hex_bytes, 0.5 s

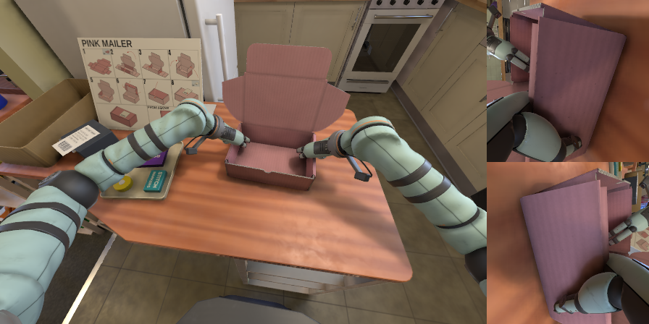R 195 434 366, 22 81 55, -97 15 17, 4, tips 11 36 105, 18 54 103, 4 52 101. L -38 431 424, 4 80 59, -97 -11 22, 4, tips 13 -37 102, 18 -53 103, 3 -53 103. Base. Head 9 38. Camera 1264, -3 78 62, 100 4 0

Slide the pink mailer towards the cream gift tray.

87E82586F7C87F681EFFF87784A7BF7F67F17FA7FC82882594A85B76D792813749FFF800800800800800800800800800800800800800800
